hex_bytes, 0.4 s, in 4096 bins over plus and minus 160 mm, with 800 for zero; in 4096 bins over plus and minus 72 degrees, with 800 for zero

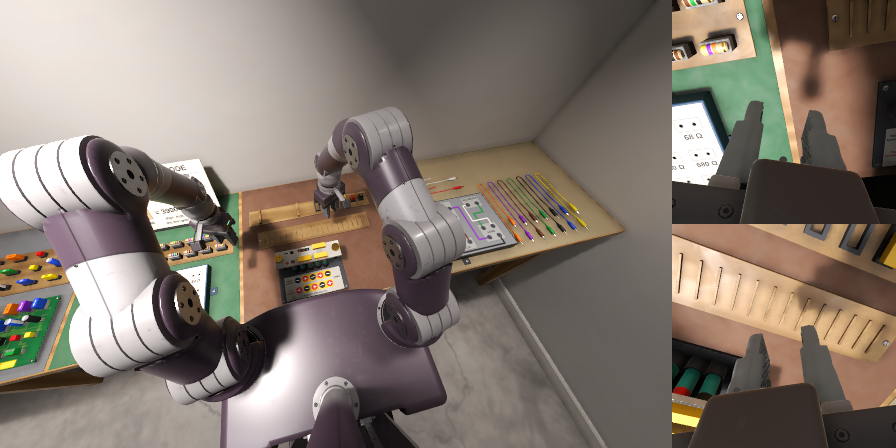R -20 652 456, 0 100 -1, 72 1 69, 28. L -337 618 323, 0 100 -1, 99 0 -12, 33. Base. Camera 754, 0 85 52, 100 0 0

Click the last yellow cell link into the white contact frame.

9EBC1F9618067FFAB6B468038037FF800800800A54800800800
